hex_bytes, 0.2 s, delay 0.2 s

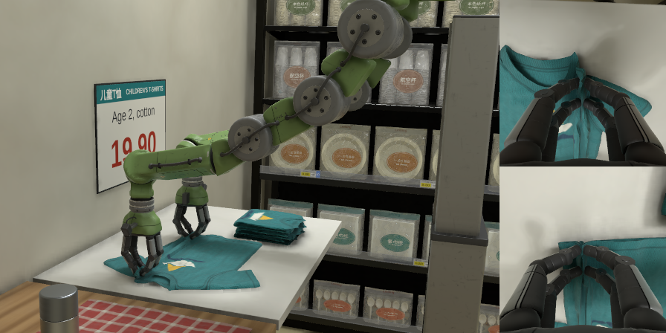R -158 525 1645, 0 100 1, 95 0 -32, 1, tips 18 -9 145, 18 8 144, -18 8 144, -18 -8 144. L -253 526 1360, 0 100 1, -95 0 31, 0, tips 18 7 148, 18 -9 148, -18 -8 148, -18 8 148. Base. Camera 544, 1 19 98, 100 -3 0

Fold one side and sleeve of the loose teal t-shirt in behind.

801802770800800800FFF8008008008008008008008008008008008008057FE779800800800FFF800800800800800800800800800800800800800800800
